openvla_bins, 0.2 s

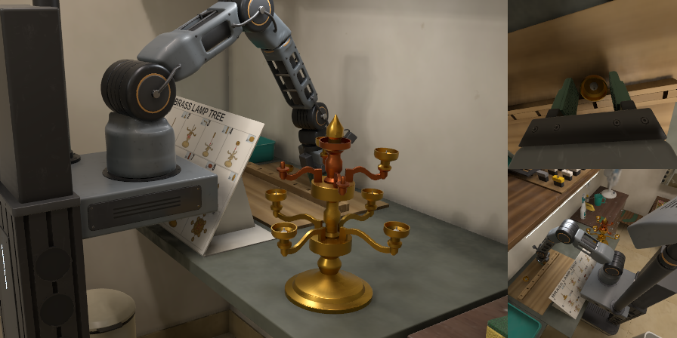R 182 33 1646, 22 89 39, 51 24 -83, 50. Base. Camera 533, 1 -96 -28

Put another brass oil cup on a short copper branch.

128 133 129 128 128 128 137 128 128 128
